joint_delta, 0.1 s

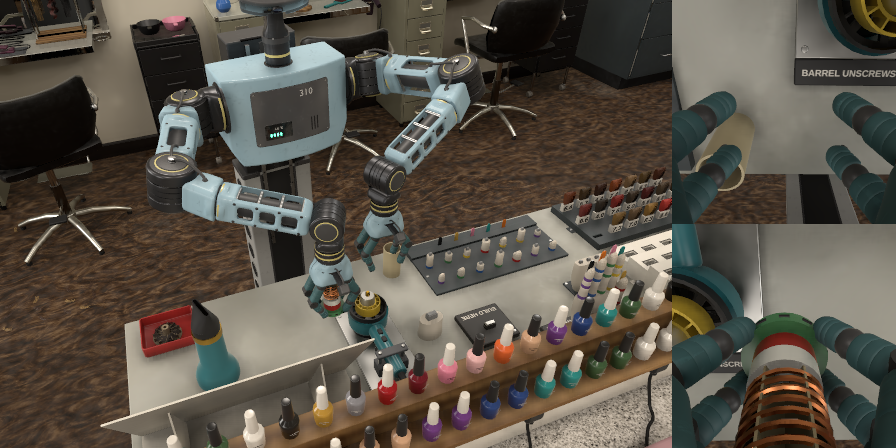R joints 90 26 -102 85 -89 78 -25, 507 -89 113, 0 0 -100, -10 -100 0, 31, tips 19 -23 130, 19 24 130, -19 25 131, -19 -24 130. L joints 105 27 -116 104 -82 67 -23, 441 72 127, 1 -1 -100, -9 -100 1, 55, tips 19 36 131, 19 -35 131, -19 -35 131, -19 35 131. Torso joints 696. Base. Camera 1233 -399 929, -72 33 -61, 44 90 -4

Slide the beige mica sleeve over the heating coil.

R514447519463518525513485t499515495i501476491m501474490r501525491 L516599458627448481532501t500500500i500499500m500499500r500501500 B500500500
